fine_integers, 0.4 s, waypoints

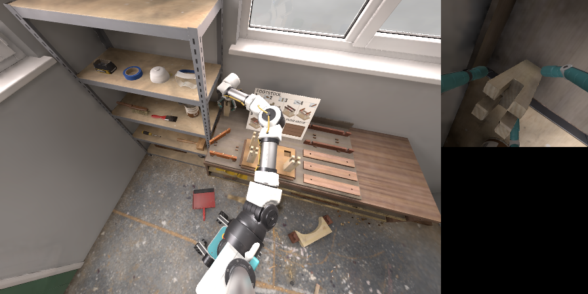R 646 -742 118, 24 -23 -94, -37 88 -30, 86, tips 0 -49 200, 43 25 200, -43 25 200. Base. Head -50 60. Camera 143 -62 948, 32 -38 -87, -77 -64 0
64567,-74236,11757,-6012,28609,-4057,8632,0,-4946,19980,4292,2458,19996,-4311,2485,20006,0,0,0,-8722,10466

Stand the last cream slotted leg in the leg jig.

64563,-74226,11761,-6020,28616,-4055,3230,0,-2679,19991,1950,1150,19919,-2005,1122,19927,-14,2,-4,-8713,10463
